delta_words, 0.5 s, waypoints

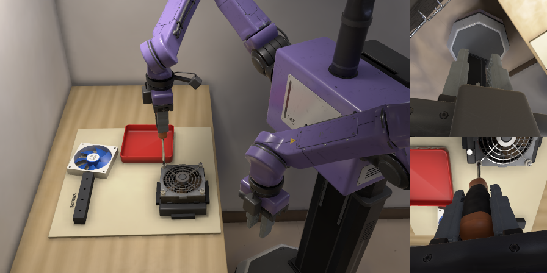R -99 721 921, -1 100 1, 22 1 -98, 30. L 134 765 619, 0 100 0, -68 0 74, 27. Camera 948, 1 64 77, 100 -2 0

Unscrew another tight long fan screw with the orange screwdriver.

R down 2 away 2 ccw 79 close 10 L right 0 tipaway 0
